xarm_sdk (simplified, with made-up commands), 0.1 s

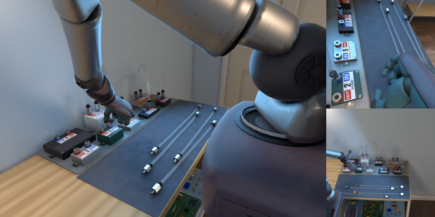R 559 -116 109, 38 -4 -92, -56 -80 -20, 16, tips 17 25 106, 17 69 107, 6 44 74, -10 41 66, -21 39 59. Base. Camera 81 360 451, 46 -79 -40, -87 -49 -3
arm.set_servo_cartesian([558.6, -116.5, 108.8, -168.0, -19.0, -39.1])
arm.set_gripper_position(144)
arm.move_thumb(17.3, 25.0, 106.2)
arm.move_index(17.0, 68.9, 107.4)
arm.move_middle(5.9, 43.7, 73.7)
arm.move_ring(-9.6, 40.7, 66.2)
arm.move_little(-21.3, 39.5, 59.2)
base.move(0.0, 0.0, 0.0)

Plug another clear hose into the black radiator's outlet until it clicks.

arm.set_servo_cartesian([524.3, -97.1, 102.9, -164.3, -9.1, -46.0])
arm.set_gripper_position(147)
arm.move_thumb(17.3, 24.9, 106.2)
arm.move_index(17.6, 69.2, 107.5)
arm.move_middle(5.8, 43.7, 73.7)
arm.move_ring(-9.6, 40.7, 66.3)
arm.move_little(-21.1, 39.5, 59.2)
base.move(0.0, -0.2, 0.0)
